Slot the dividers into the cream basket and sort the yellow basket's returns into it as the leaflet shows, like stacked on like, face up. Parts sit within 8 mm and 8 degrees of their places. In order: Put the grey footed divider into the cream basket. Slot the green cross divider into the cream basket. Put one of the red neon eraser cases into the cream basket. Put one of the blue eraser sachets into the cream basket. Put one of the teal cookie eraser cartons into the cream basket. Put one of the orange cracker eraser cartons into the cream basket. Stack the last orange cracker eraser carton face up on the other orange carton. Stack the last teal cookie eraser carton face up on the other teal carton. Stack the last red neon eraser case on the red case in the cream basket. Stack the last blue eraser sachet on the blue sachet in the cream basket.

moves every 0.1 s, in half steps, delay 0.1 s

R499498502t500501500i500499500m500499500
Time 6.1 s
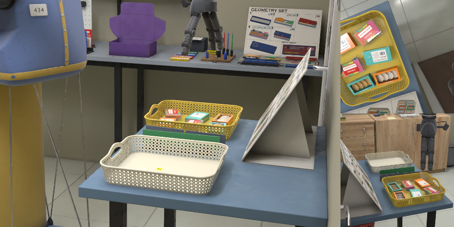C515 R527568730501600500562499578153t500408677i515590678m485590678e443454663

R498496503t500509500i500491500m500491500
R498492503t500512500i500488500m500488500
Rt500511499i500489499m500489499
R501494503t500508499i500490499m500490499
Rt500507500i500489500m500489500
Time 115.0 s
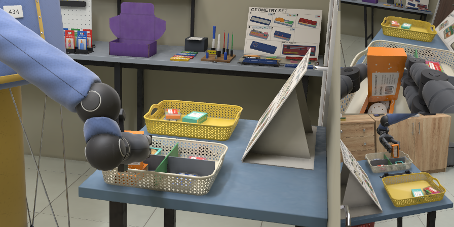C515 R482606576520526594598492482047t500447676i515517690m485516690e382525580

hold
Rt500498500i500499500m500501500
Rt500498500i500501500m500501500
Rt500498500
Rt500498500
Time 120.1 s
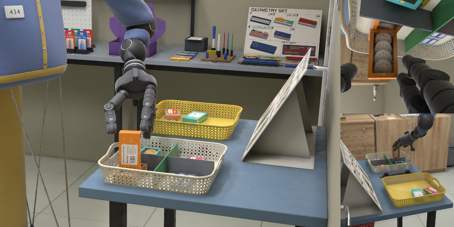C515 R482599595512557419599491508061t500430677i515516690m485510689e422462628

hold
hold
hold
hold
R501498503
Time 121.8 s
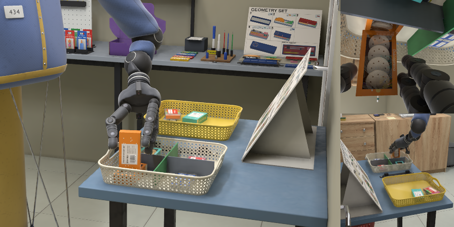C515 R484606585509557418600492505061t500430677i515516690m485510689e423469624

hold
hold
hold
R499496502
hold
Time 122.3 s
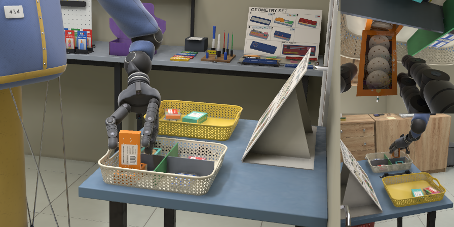C515 R484606585509557418600492505061t500430677i515516690m485510689e422469624

R499496502
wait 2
Rt500511501
hold
Rt500511501
Rt500511500
Rt500512500
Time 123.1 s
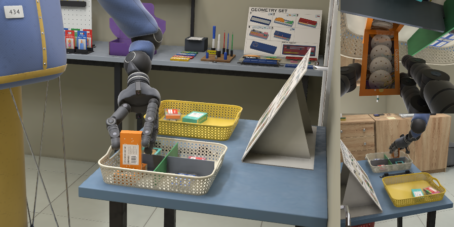C515 R484606585509557418600492505051t500440678i515516690m485511689e422469624

Rt500512500
Rt500512500
Rt500512499
hold
Rm500494499
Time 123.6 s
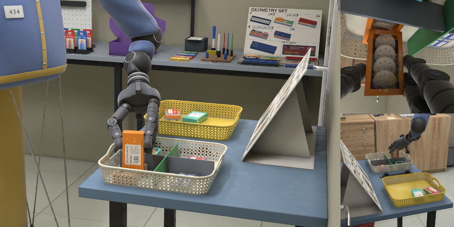C515 R484606585509557418600492505048t500447678i515517690m485516690e422469624

hold
hold
R501478503e494488501
R499458502506500499500e476468494
R498436496521504497500
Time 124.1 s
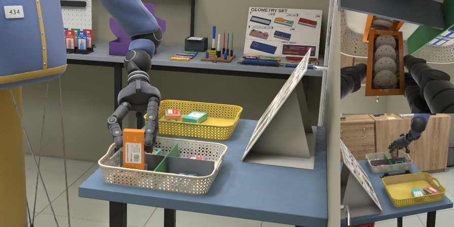C515 R484602585509558419599491505048t500447678i515517690m485517690e420465624

R495430490538508496500e388438430
R495444485554508494500e370444421
R497468486561508494500e372474415
R497484486565510492500e372508403
R498490484569510490500e373534399
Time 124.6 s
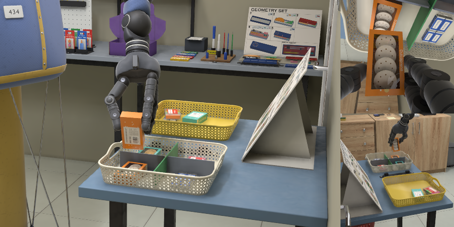C515 R483592582507587451599487492048t500447678i515517690m485517690e390455605

R496494481571510486500e378552402
R496496481571510486500e388568411
R495496482570510483500e400580419
R495500482570510483500e408602421
R493504481569510482500
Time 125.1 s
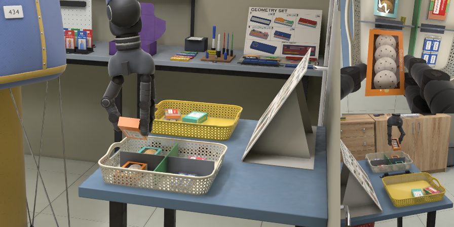C515 R482591579517598508596485475047t500447678i515517690m485517690e363471584

R493516481566512483500
R493536486557510482500
R493560488549508484500
R494564494532506487500
R498554499516502494500e499558487
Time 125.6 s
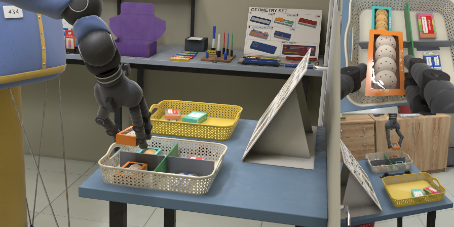C515 R481602575531582548591488461047t500447678i515517690m485517690e351497573

R500530504
hold
hold
hold
R501512498496494495500
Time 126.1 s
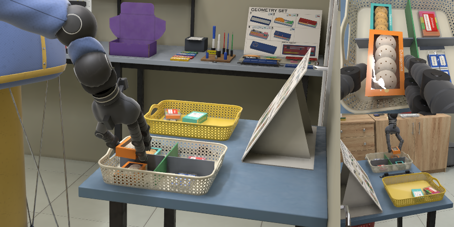C515 R481606576532580550591488461047t500447678i515517690m485517690e351499572

R505526496493488493500
R504538498494490494500
R502540501498494496500
R498534503
R499520502
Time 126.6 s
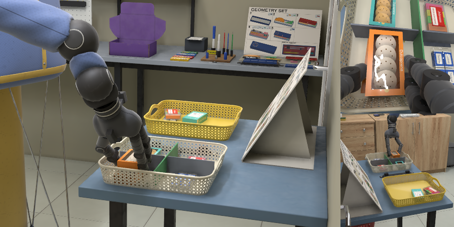C515 R482615575532581550593483468047t500447678i515517690m485517690e353504572

R499508502
hold
Rt500507499
hold
hold
Ri500499500
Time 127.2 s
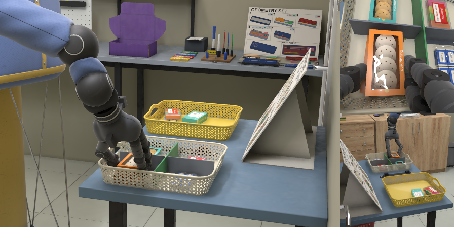C515 R482616574532581550593483468048t500447677i515517690m485517690e354505572

Rm500496499
R500500504t500505500
hold
hold
Rt500498500m500501500
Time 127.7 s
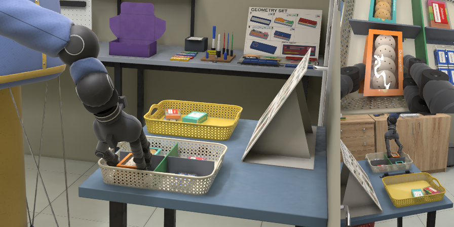C515 R482616574532581550593483468048t500445677i515517690m485516690e354505572

Rt500498500m500501500
Rt500498500
Rt500498500
Rt500498500
Rt500498500
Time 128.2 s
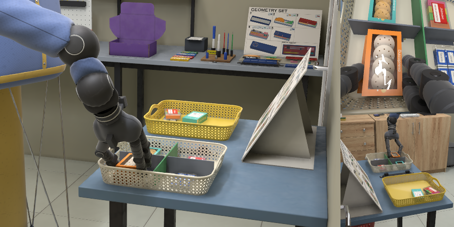C515 R482616574532581550593483468051t500443677i515516690m485515690e354505572

Rt500498500m500501500
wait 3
Rt500499500
Rm500502500
hold
hold
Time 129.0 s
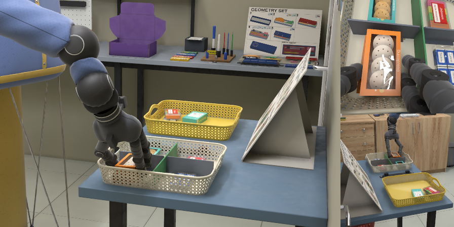C515 R482616574532581550593483468051t500440677i515516690m485512689e354505572

Rt500501500
Rm500504501
Rm500503501
hold
hold
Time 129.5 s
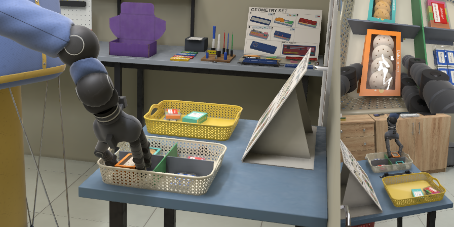C515 R482616574532581550593483468052t500441677i515516690m485513690e354505572

Rt500501500
hold
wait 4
R501478503e503490502
R501456506e504478505
R506426520497490501500e512454510
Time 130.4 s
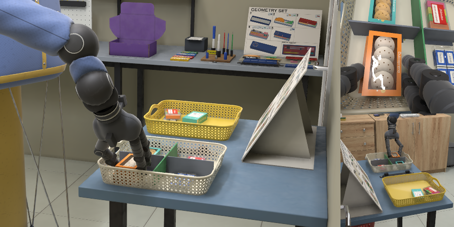C515 R482613575532581550593483468051t500442677i515516690m485514690e353502572

R511414543494476501500e541440522
R524428580490454501500t500499500e588434538
R534460613487434501500t500498500e623452549
R541484631484424502500i500501500e643482555
R542494637484420499500t500498500e646496561
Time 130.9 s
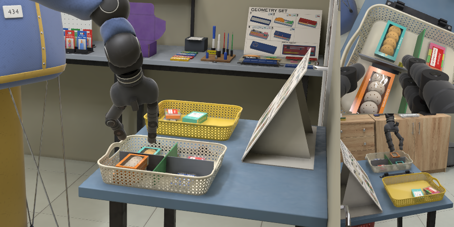C515 R488599596510586551598482512052t500440677i515516690m485514690e373489581

R540496638485420497500t500498500e644476576
R537496638486420496500t500498500
R536494640485418493500t500498500
R535496637488420490500t500498500
R537496638490420489500t500498500e607446610
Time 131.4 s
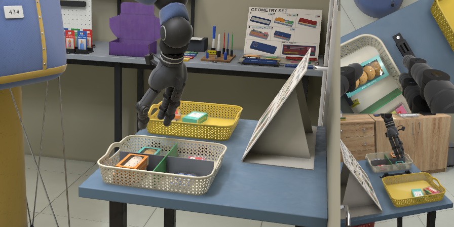C515 R497599630484592536563482575055t500438677i515517690m485514690e405477603

R536498635492422487500t500498500e598448613
R535496634493422486500t500498500e586454610
R532496635495422485500e574460607
R535496634498422484500e566462607
R535496634501424484500t500499500e560468606
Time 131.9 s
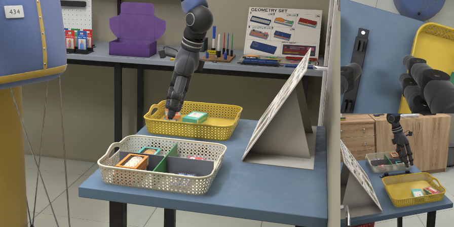C515 R506599665477596515496483598058t500436677i515517690m485514690e426464632

R535496634504424483500e551472602
R532498635505422484500e545480596
R531498632508422484500e543500578
R532498630511424486500e541508569
R532506623512428489500e540524559
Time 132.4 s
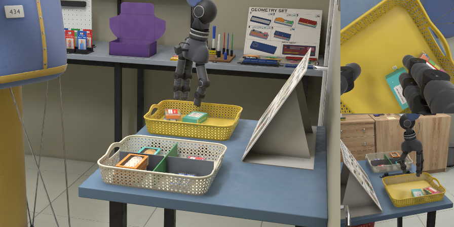C515 R515600699483598506431483570058t500435677i515517690m485514690e438459656

R528516611511436490500e542542546
R518528579509456494500e535552520
R509532541505476496500e524544506
R503522514
R498508503501498498500
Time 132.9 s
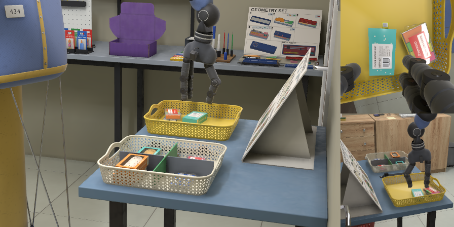C515 R520606716485599506410484541058t500435677i515517690m485514690e445468663

R497496501
hold
hold
hold
R498500499
hold
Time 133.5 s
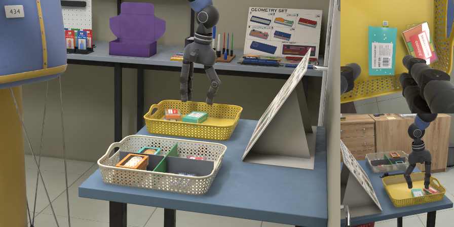C515 R520606716485599506410484541058t500435677i515517690m485514690e445468662

hold
hold
R498518503t500501500
R498538506501500503500
R498554506e522566488
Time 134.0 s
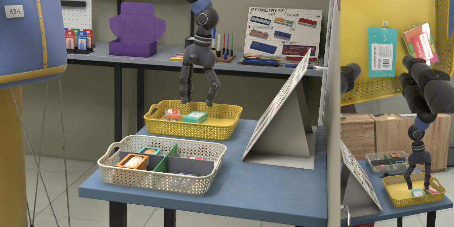C515 R519610716485599507410483541058t500436677i515517690m485514690e446471662

R498556503e519570479
R497544501
R497524501
R499508502
R503502499
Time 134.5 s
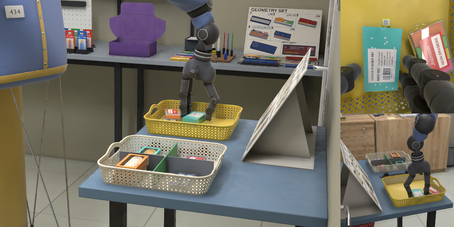C515 R519620716484598507410483541057t500436677i515517690m485514690e449481660

R511500498
R516500494e507524497
R520498491e508530495
R518498490e507526497
R509498497500500500500
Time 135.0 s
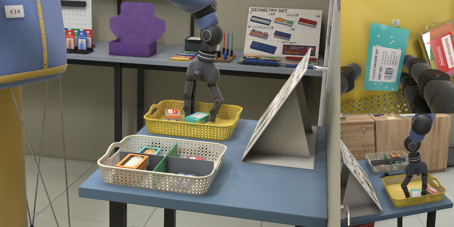C515 R524620714484598507410483541057t500436677i515517690m485514690e450485659

hold
hold
hold
R497498498504502498500
R493498493508504495500
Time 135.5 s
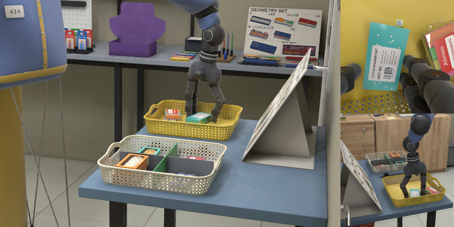C515 R524620714485598508410483541057t500436677i515517690m485514690e450486658

R490498489512506493500
R489498488513508492500
R489498488512506493500
R490498489512506493500
R491498492513506494500
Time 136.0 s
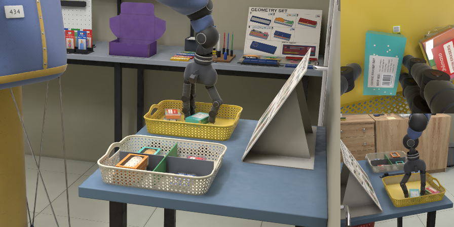C515 R522620711491598518412484544057t500436677i515517690m485514690e443489643

R491498492514506493500
R489500491513506492500
R489500491512508493500
R491502492510506495500
R494504494509504494500
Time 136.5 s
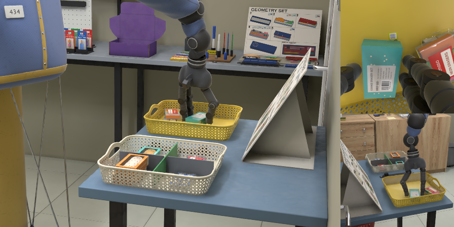C515 R520620709499596529413484548057t500436677i515517690m485514690e436494628

hold
R497502501501502498500
hold
hold
Rt500511500
hold
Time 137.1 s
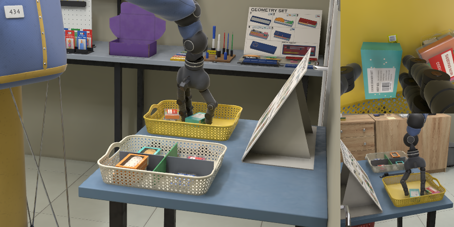C515 R520620708501595531414485548055t500438677i515517690m485514690e434495625

Rt500511500
Rt500511500m500499500
Rt500512499m500497499
Rt500512499
Rt500512499m500495499
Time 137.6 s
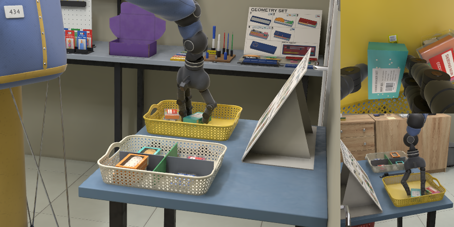C515 R520620708501595531414485548047t500448677i515518690m485517690e434495625

hold
Rm500497500
hold
hold
hold
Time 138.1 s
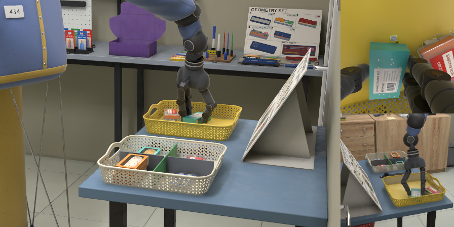C515 R520620708501595531414485548047t500451677i515520690m485519691e434495625

Ri500496499m500493499
R498492503t500508499
R498474503
R501444503m500493499
R501416503m500494499
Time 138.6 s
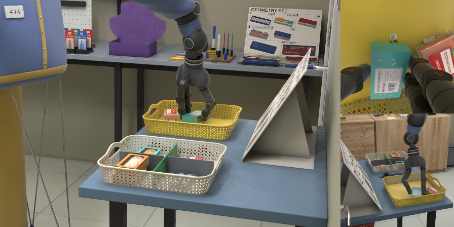C515 R520615708501595531414485548047t500452677i515521690m485520691e433492625

R501400503e483440504
R501394503e483436508
R494406487499516502500e472452489
R483432453497548505500e454478456
R473458420496576509500e439498432
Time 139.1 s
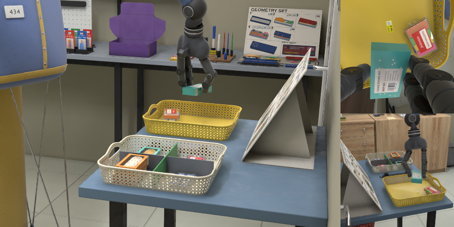C515 R518592704505595529422485561047t500452677i515521690m485520691e424478621

R468482403497594512500e436516425
R465496396496602514500e436528425
R466500395497604515500e440526435
R467498396500606514500e439524439
R466498395503608514500e440522445
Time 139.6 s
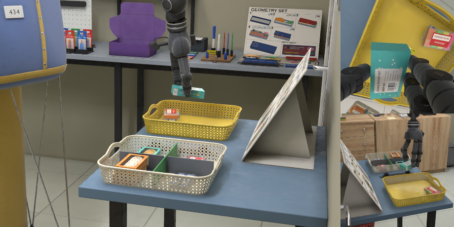C515 R510590676516597519502481598047t500451677i515521690m485520691e407483602

R466498395506606513500
R467498393507606512500
R468498391511604512500e437532450
R467498393518600512500e432534451
R469500397530582517500e427548448
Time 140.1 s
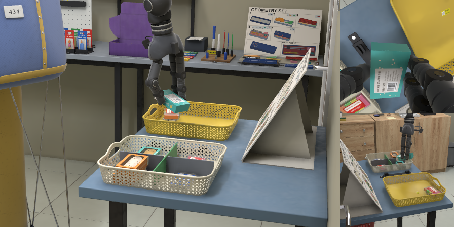C515 R500590644519597514587477544047t500451677i515521690m485520691e389490588

R474500404546554520500e432564451
R481498416560530522500e445568460
R483502430565512521500e475570476
R485504438568502520500e503562492
R486504444571500520500e530554505
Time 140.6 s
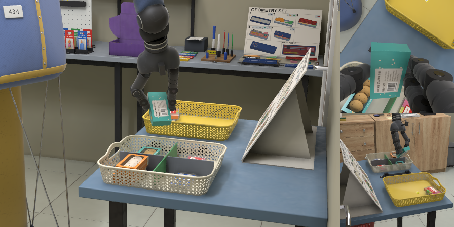C515 R495590626508583555597480516047t500451677i515521690m485520691e378506579

R488502452561500516500
R492500464547500512500
R495500475537500509500
R496498481532500509500e581478545
R495502478532500509500e587458554
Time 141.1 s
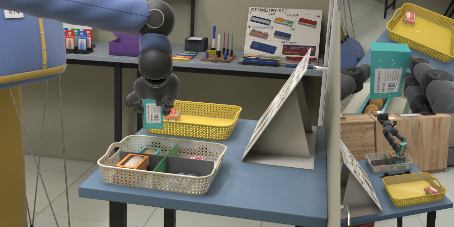C515 R493591615501553585599487507047t500451677i515521690m485520691e389510584

R495508475533500507500e582468553
R491516473535500508500e562500540
R489524476534500510500e538534522
R490534486522498507500e514550504
R494538498e502548494
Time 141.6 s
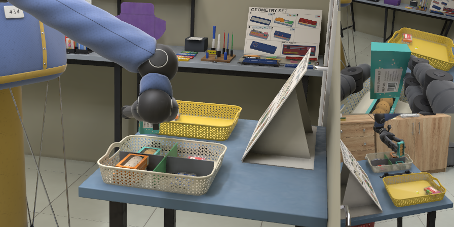C515 R491596608497527596600493505047t500451677i515521690m485520691e400511591

R497522505e502530497
hold
hold
hold
hold
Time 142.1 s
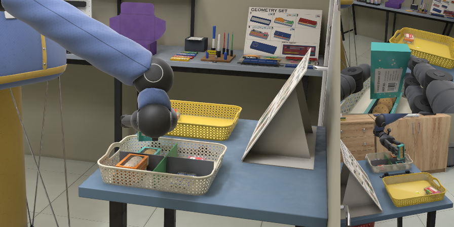C515 R491599609497527596600493505047t500451677i515521690m485520691e399514590

hold
R501498506
R500498507
hold
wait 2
R497508501499500497500
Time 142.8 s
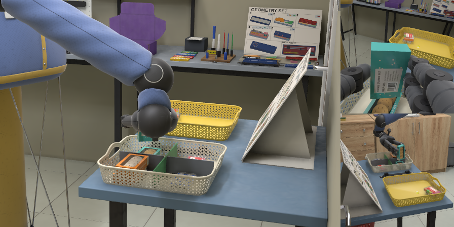C515 R491599609497527596600493505047t500451677i515521690m485520691e399514590

R497518498498500496500e496522495
R497528498498502496500e490532489
R497530501e500532500
R498528503e508530505
R500518504e511522509
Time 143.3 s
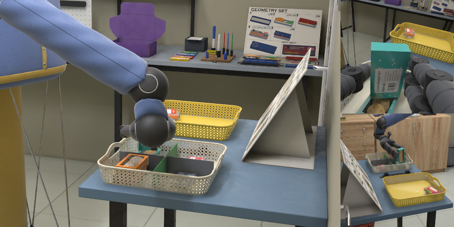C515 R490606608498528596599491504047t500451677i515521690m485520691e398519588

Re508516503
R498500503
hold
hold
Rt500489500i500499500m500501500
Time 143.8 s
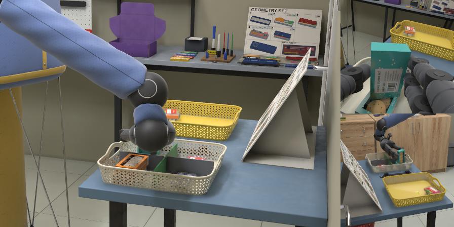C515 R490607608499528596599491504047t500451677i515521690m485520691e397520588

Rt500490500i500499500
Rt500490500i500501500m500501500
Rt500490499i500501500
hold
Rt500495500
